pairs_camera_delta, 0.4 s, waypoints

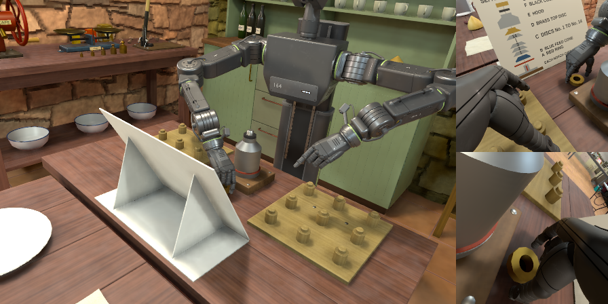R -12 102 1054, -8 89 45, 60 40 -69, 41, tips 13 2 104, 13 76 106, 5 37 62, -8 34 55, -18 33 50. L 224 23 946, -39 54 75, 79 -22 57, 59, tips 13 9 104, 12 -88 104, 5 -37 62, -8 -34 55, -18 -33 50. Base. Camera 1346, 8 -89 -45

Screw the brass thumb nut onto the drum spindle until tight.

R: position x=+0 y=+6 z=+4 grip=-2 thumb thumb_x=+0 thumb_y=+2 thumb_z=+0 index index_x=+0 index_y=-2 index_z=+0 middle middle_x=+0 middle_y=+0 middle_z=+0 ring ring_x=+0 ring_y=+0 ring_z=+0 little little_x=+0 little_y=+0 little_z=+0 | L: position x=+0 y=+0 z=+0 grip=-1 thumb thumb_x=+0 thumb_y=+0 thumb_z=+0 index index_x=+0 index_y=+0 index_z=+0 middle middle_x=+0 middle_y=+0 middle_z=+0 ring ring_x=+0 ring_y=+0 ring_z=+0 little little_x=+0 little_y=+0 little_z=-1 | base forward=+0 left=+0 turn_left=+0.0
